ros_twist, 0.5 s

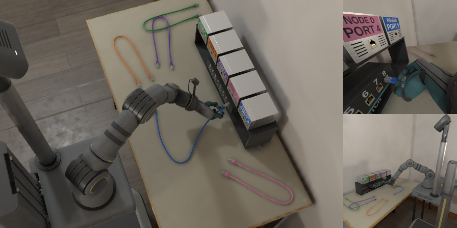R 602 160 854, 85 11 -51, 10 -99 -4, 0, tips 14 32 91, 15 47 93, 5 38 52. Base. Camera 124 -491 2351, 17 42 -89, 94 -35 2

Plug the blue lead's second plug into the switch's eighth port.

twist: {linear: {x: -0.003, y: -0.004, z: -0.007}, angular: {x: 0.00, y: 0.00, z: 0.00}}
gripper: {position: 0.000}
thumb: {thumb_x: 0.001, thumb_y: -0.001, thumb_z: 0.002}
index: {index_x: 0.001, index_y: 0.002, index_z: 0.002}
middle: {middle_x: 0.000, middle_y: 0.000, middle_z: -0.002}
cmd_vel: {linear: {x: 0.000, y: 0.000}, angular: {z: 0.000}}
